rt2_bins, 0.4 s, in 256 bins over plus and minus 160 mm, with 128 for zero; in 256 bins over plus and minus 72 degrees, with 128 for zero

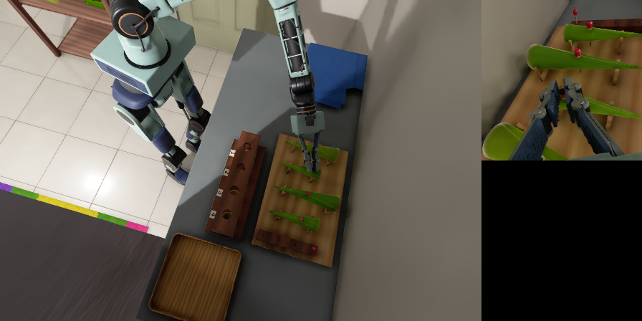R 675 -16 101, 56 -63 -54, -75 -67 -1, 10. Base. Camera 578 -415 950, -14 32 -94, 87 49 4

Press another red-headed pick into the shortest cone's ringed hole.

0 128 128 128 128 128 128 193 128 128 128
